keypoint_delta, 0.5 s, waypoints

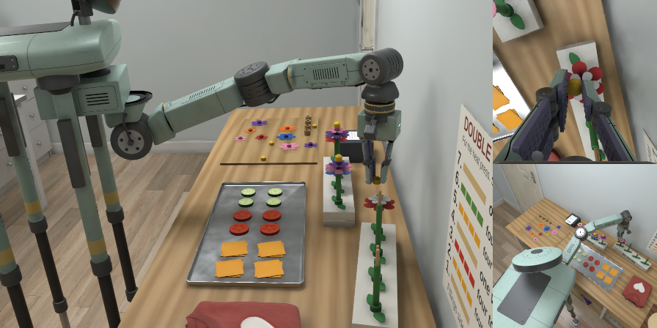R 262 492 1023, 0 100 0, 89 0 -46, 16. Base. Camera 1479, -3 40 92, 100 7 0

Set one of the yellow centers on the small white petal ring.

R503512479505499496494499501 B500500500
